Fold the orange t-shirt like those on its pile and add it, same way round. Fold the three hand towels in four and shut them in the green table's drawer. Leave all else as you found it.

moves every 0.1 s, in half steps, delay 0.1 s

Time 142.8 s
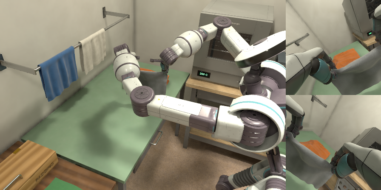C534 R537703611502598518514481597000t519554651i531573654m506575652e626631636 L480702625504598518481519404000t524451652i531430655m506437653e501669483

R485528474498510499500e457470473 L495530502497512501500
R488526477498508499500e462470473 L495526502499510502500
R490518483498506499500e469474476 L497518501500508500500
Re486486487 L500512500
Rt506521491
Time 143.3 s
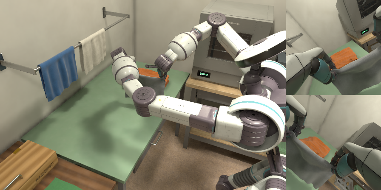C534 R534710605504598517522482596000t519554651i531572654m506575652e614623629 L479709626505598517472518406000t524451652i531430655m506437652e504673489

hold
R502500501499500502500
hold
hold
hold
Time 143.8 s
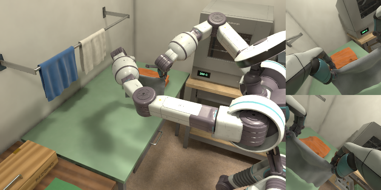C534 R534710605504599517522483596000t519554651i531572654m506575652e614623629 L479710626505598517472518406000t524451652i531430655m506437652e504673489

hold
hold
hold
hold
hold
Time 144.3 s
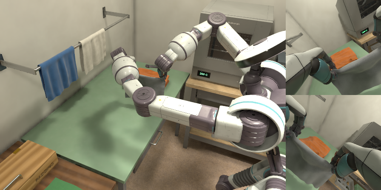C534 R534710605504599517522483596000t519554651i531572654m506575652e614623629 L479710626505598517472518406000t524451652i531430655m506437652e504673489

hold
hold
hold
hold
hold
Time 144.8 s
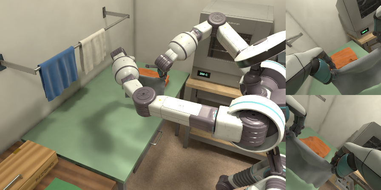C534 R534710605504599517522483596000t519554651i531572654m506575652e614623629 L479710626505598517472518406000t524451652i531430655m506437652e504673489

hold
hold
hold
hold
hold
hold
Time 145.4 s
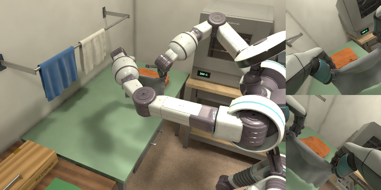C534 R534710605504599517522483596000t519554651i531572654m506575652e614623629 L479710626505598517472518406000t524451652i531430655m506437652e504673489

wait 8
R495512491e486486487 L494512493
R490524483e473478478 L489524485
R486532477e463490475 L486534477
R484534476 L483536473
R482536471 L482536471
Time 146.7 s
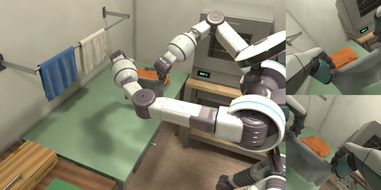C534 R532714602504598517522483596000t519554651i531572654m506575652e610620625 L478714623505598517472517406000t524451652i531430655m506437652e503676486

R482536466 L481536468
R479536458 L480536461
R475534452 L476534453500502500500
R471532444 L471532444
R469532439500502500500 L469532441e485516453
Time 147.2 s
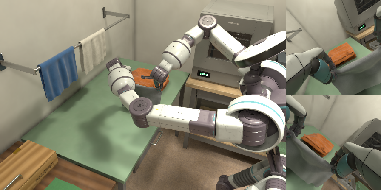C534 R527724593504598517522483596000t519554651i531572654m506575652e598626620 L472724614505598517471518406000t524451652i531430655m506437652e500683477

R466532436 L468532438500502500500e486514451
R465532433 L468534438e488518451
R467538434500502500500e437514445 L468540437498502499500e492524453
R468542437e434498431 L468540438e494524454
R468544437e438504432 L469544439500502500500e495526456
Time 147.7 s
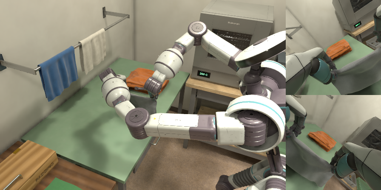C534 R518733576504598517524482596000t519554651i531572654m506575652e581631608 L464733597505598517470517406000t524451652i531430655m506437652e497688464

R468548437e442526443 L469548439e496528457
R469550439500502500500 L470552442501502498500e500528459
R470552442 L469552445503502499500e500528463
R470552442502500501500 L471554446
R472552443502500501500 L473552447501502498500
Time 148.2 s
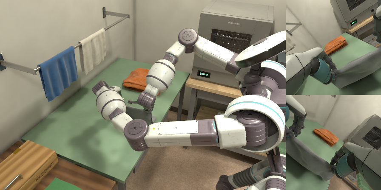C534 R509746559505598518525482595000t519554651i531572654m506575652e565638592 L456746581506598518469518407000t524451652i531430655m506437652e496696452

R473548445 L473548447501502498500
R474548448502502501500 L475546450502502501500
R475546450 L478548454502502501500
R476546453503500499500e473556456 L478546456503500499500e505518478
R479540458e480570470 L478542460503500499500e505516483
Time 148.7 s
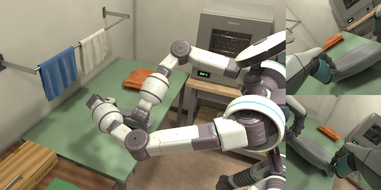C534 R502759545506598519526480594000t519554651i531572654m506575652e555651578 L449759568506598519468520408000t524451652i531430655m506437652e498703444

R481540462504500502500e486578477 L480538465503502499500e505518487
R484538467504500502500e490576478 L484538467503502499500e505518489
R485534470e493572480 L485534470
R486528472502500501500e495566481 L485526474503500499500
R490526476e498560484 L490524478
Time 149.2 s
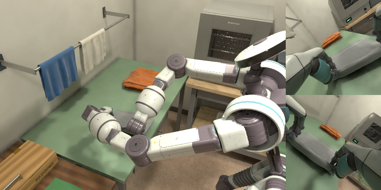C534 R497769535506597522526477594000t519554651i531572654m506575652e551670571 L444769558508597522467523408000t524451652i531430655m506437652e499707441

R495516487502500501500e499538491 L495518487
L497502497
hold
R502500501
hold
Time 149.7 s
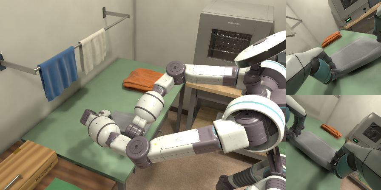C534 R496772532506597523526476593000t519554651i531572654m506575652e551678569 L443773555508597522467524409000t524451652i531430655m506437652e500709440

hold
hold
R500500500498500499500t505517493i498485495m501498500e502510505 L498500499t500479491i498516493m500502498
R499500497496500500500t504500499i498498498m500505501e505518509 L499500497497500501500t498495497i499502498m500491501
R498502495t503480502i499512500m500511502e507522509 L498500495495500502500t497515501i500486500m500480502
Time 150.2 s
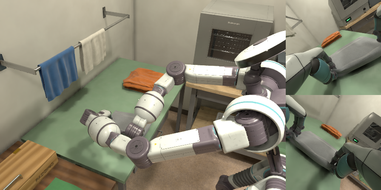C534 R496773532507597523526477594000t518554651i531573654m506576652e551678569 L442773555508597522467524409000t524451652i530430655m506436652e500709440

R497500492495500502500t503474502i499517500m500513502e506520507 L496498494495500502500t498522501i500482500m500483501
R498502488t502473502i500517501e506520507 L498502490495500502500t499524501i500481500m500481501
R498500488495500502500t500487501i500508501e505514504 L496502490t500512501i500491500m500490501
R497502488t500496500i500501500e504512502 L497502488496500500500t500503500i500498500
R495498487495500502500t500501500i500499500e501508498 L495500485495500502500m500499500
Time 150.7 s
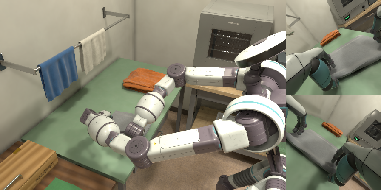C534 R495773529505598518527481594044t521525653i530591655m506589655e553683571 L441773553506598518467519408044t521475653i530409654m506411655e499708439

R496500483 L496500483495500502500
R495498481495500502500 L493496482495500502500
R494498478 L492498479
R492498477496500500500e498512490 L490500476496500500500
R491498475497500501500 L491498475
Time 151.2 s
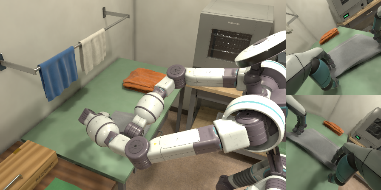C534 R493772524504599515527485595042t522527653i530589655m506589655e553685570 L440773548505599514467515407043t522473653i530410655m506410654e499706437

R494500473 L490496476
R494496473 L491494475
R494494473 L489492474
R492486473e489484476 L491486475
R492480477e491474481 L490480478
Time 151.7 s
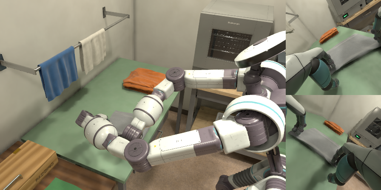C534 R492772518504599514527486595042t522527653i530589655m506589655e551686565 L437771541505599513467514407043t522473653i530410655m506410654e498706432

R494472489500496500500 L486468481500490500500
R496468500498492499500 L480458485498478499500
R497464507497490501500 L478452486497470501500
R494460508497490501500 L475448487497466501500e494466454
R495458507497490501500 L473446486498466499500e493462456
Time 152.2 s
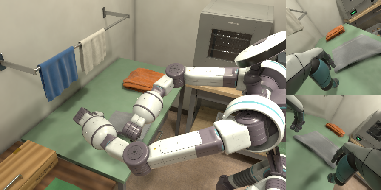C534 R490763516502599513522487597042t522527653i530589655m506589655e550679564 L432761536503599512483512402043t522473653i530410655m506410654e497701424

R495460507498490499500 L473444486498466499500
R495460507498490499500 L473448486497466501500
R494458508498490499500 L472444488499466502500
R495460507497490501500e507482520 L473448486497466501500
R495464507496492500500e508490521 L475450487497468501500
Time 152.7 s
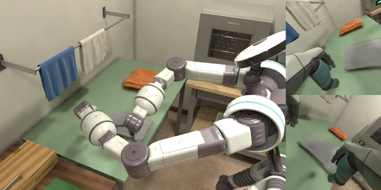C534 R489753517501599511513489598042t522527653i530589655m506589655e550671569 L425748533499599510511510401043t522473653i530410655m506410654e496692414

R495466507498492499500e506486516 L477452488497472501500
R495470507498492499500 L481460490500476500500
R497478503498494499500 L482470490500480500500
R497482503499496502500 L488476493499484502500
L493486497
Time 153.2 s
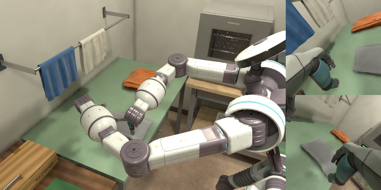C534 R487744518501600509506491599042t522527653i530589655m506589655e552667573 L419736530497600509537509407043t522473653i530410655m506410654e495684410

L498494499500498500500
R500500500
hold
B499500500
B493502501
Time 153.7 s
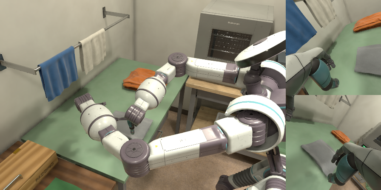C534 R487744519500600509505491599042t522527653i530589655m506589655e552666574 L419735530497600508539509408043t522473653i530410655m506410654e495683409

B481504503
B467507506
B454510508
B445512510
B439513511
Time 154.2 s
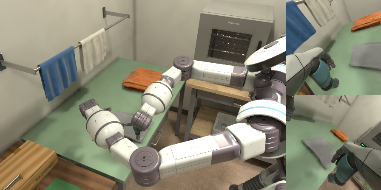C534 R495744509500600508504492600042t522527653i530589655m506589655e560666564 L427736518497600508540508409043t522473653i530410655m506410654e505683398

B438513511
B441513510
B447511509
B456509508
B468507506
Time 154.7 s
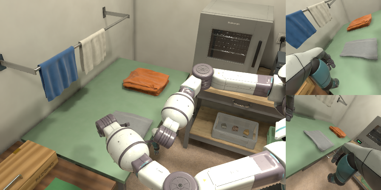C534 R519743480499600509500491600042t522527653i530589655m506589655e581666539 L451734488496600508544509410043t522473653i530410655m506410654e533683372

B481504503
hold
R492506508499500497500 L492510508
hold
hold
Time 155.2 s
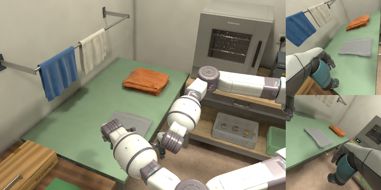C534 R526743473499600509499491600042t522527653i530589655m506589655e588666532 L458734479496600508545509411043t522473653i530410655m506410654e541683364

hold
hold
hold
hold
hold
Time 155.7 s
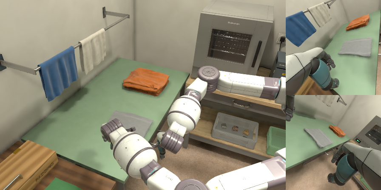C534 R526743473500600509499491600042t522527653i530589655m506589655e587666532 L457734480496600508545509411043t522473653i530410655m506410654e541683364

hold
hold
R501500498
R501504498497500501500
R502512496493502501500
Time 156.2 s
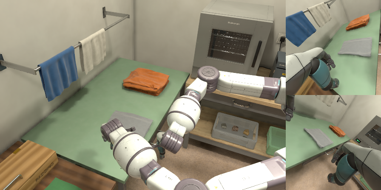C534 R526744473500600509499491600042t522527653i530589655m506589655e588666532 L457735480496600508545509411043t522473653i530410655m506410654e541683364

R503518493488504502500e504508510
R505522487485504500500e505508513
R507526483482506501500e506510516
R510532481477508503500e508518521
R509534478472512504500e512520527
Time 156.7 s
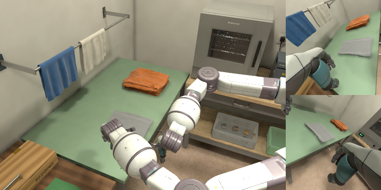C534 R528750469499600496503504600042t522527653i530589655m506589655e588669535 L457735480496600508545509411043t522473653i530410655m506410654e541683364

R514536473469514502500e513522530
R516538468464516502500e516526533
R517538464461518501500e519528536
R517532460458522502500e521530537
R521532457456526501500e522536540
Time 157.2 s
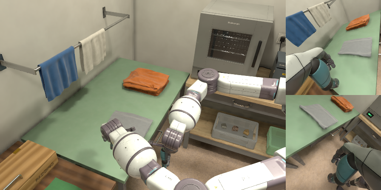C534 R531759460493594466517534592042t522527653i530589655m506589655e592675542 L457734480496600508545509411043t522473653i530410655m506410654e541683364

R520526452452530499500e526536541
R521520450450534496500e530538543
R519510450448538495500e533538545
R521504450445542492500e536544548
R515494454444546489500e540544550
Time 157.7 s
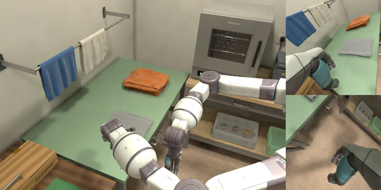C534 R535764446481575437540565565042t522527653i530589655m506589655e599685552 L457735480496600508545509411043t522473653i530410655m506410654e541683364

R513486460443548487500e544546549
R507476464442550484500e549546549
R503470473441554479500e551546548
R499464482440556477500e556548548
R493458495439556474500e560548547
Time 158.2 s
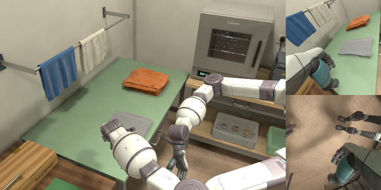C534 R536757435451539422567574495042t522527653i530589655m506589655e610695564 L457735480496600508545509411043t522473653i530410655m506410654e541683364

R488456508438558472500e563546546
R482454521439558470500e566546545
R481454535439558470500e569546542
R477458549438558467500e572546541
R476462562439558465500e573546538
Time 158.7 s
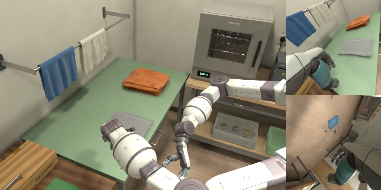C534 R531744440420520443560533427042t522527653i530589655m506589655e625705575 L457735480496600508545509411043t522473653i530410655m506410654e541683364

R477468575439558465500e575546534
R478474586440558468500
R482482594440556468500
R485490602442554469500
R491498609443554471500e577538524
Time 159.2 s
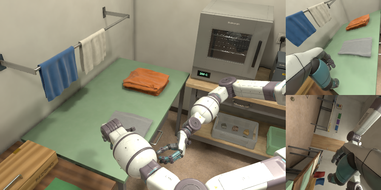C534 R525738461407525475520477405042t522527653i530589655m506589655e642713585 L457735480496600508545509411043t522473653i530410655m506410654e541683364

R497504614445554472500e575530523
R505512615446554475500e572526520
R512518616449552476500e570522519
R519524614452550480500e566518517
R524526612456550481500e561512515
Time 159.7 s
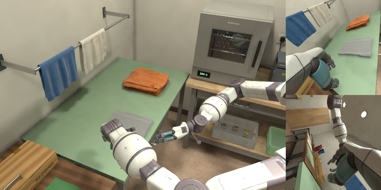C534 R525741495412547504462434435042t522527653i530589655m506589655e661718592 L457735480496600508545509411043t522473653i530410655m506410654e541683364

R528528608460548483500e557508513
R533530601463546484500e554506512
R537532596467544486500e550504510
R540530589471542487500e545502511
R542530581474538489500e542500509
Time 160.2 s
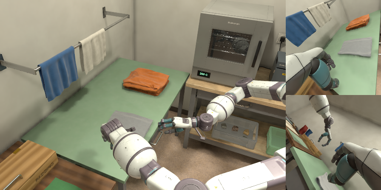C534 R535750523425564518434427483042t522527653i530589655m506589655e676720596 L457735480496600508545509411043t522473653i530410655m506410654e541683364

R543528573475536492500e538500507
R542524566479534493500e534498508
R539522558483530493500e528498505
R535520550487526495500e524498504
R531516539489522495500e520498504
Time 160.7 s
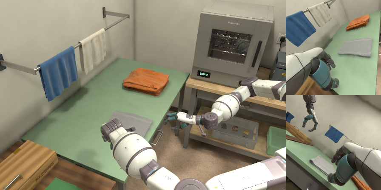C534 R545756540435572524429431515042t522527653i530589655m506589655e686719598 L457735480496600508545509411043t522473653i530410655m506410654e541683364

R526512531491518496500e516500503
R520510524493514495500e512500503
R514508517497510497500e507498503
R509504510498506499500
hold
